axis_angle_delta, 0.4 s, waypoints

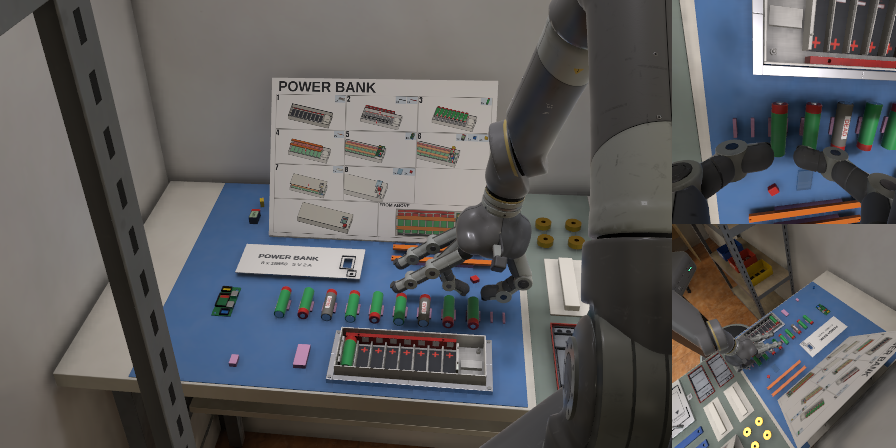R 503 -278 43, 13 12 -98, 70 69 18, 17, tips 0 -22 158, 30 124 157, 0 19 160, -30 125 157. Base. Camera -150 449 860, 67 -47 -57, -60 -79 -5

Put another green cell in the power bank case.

position: -0.6 0.7 -3.1; gripper: 1.7; thumb: 0.0 0.0 0.0; index: 0.0 -0.1 0.1; middle: 0.0 -0.1 0.0; ring: 0.0 0.0 0.0
base: 0.0 0.0 0.0
